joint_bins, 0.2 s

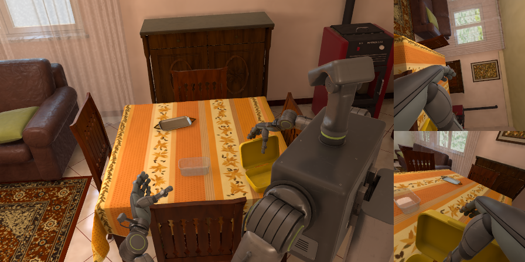R joints -4 52 107 37 -55 52, 559 -536 156, 21 29 -93, 88 -48 5, 114, tips 18 -14 146, 25 125 148, 5 125 149, -15 126 144, -34 124 122. L joints 9 28 114 105 -47 59, 559 184 429, -9 -92 39, -94 21 27, 114, tips 16 32 135, 25 -144 135, 5 -144 136, -15 -145 132, -33 -139 110. Torso joints 920. Camera -134 777 1214, 54 -64 -55, -79 -61 -5

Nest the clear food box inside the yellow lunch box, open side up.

127 128 130 127 128 129 254 128 128 128 128 128 128 128 128 128 128 128 128 128 128 128 128 128 128 128 128 128 255 128 128 128 128 128 128 128 128 128 128 128 128 128 128 128 128
